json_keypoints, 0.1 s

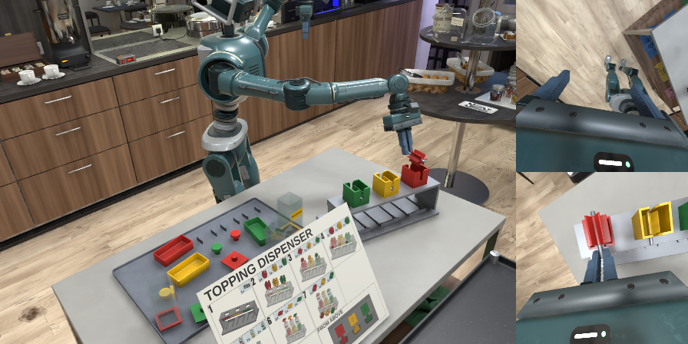R 673 -379 209, 23 -33 -92, -82 -57 0, 6. L 301 291 430, 0 0 -100, 0 -100 0, 110. Base. Camera 458 -1595 831, -19 84 -50, 98 18 -6
{"right": {"points": [645.8, -340.0, 319.1, 683.7, -372.0, 209.0, 662.1, -386.9, 209.1]}, "left": {"points": [300.5, 291.4, 549.8, 300.6, 226.5, 429.8, 300.5, 356.5, 429.8]}, "base": [0.0, 0.0, 0.000]}

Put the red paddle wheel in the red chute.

{"right": {"points": [646.6, -340.0, 315.1, 682.2, -373.6, 205.0, 665.6, -385.1, 205.0]}, "left": {"points": [300.4, 291.3, 550.1, 300.5, 226.3, 430.1, 300.3, 356.3, 430.1]}, "base": [0.1, 0.0, 0.000]}
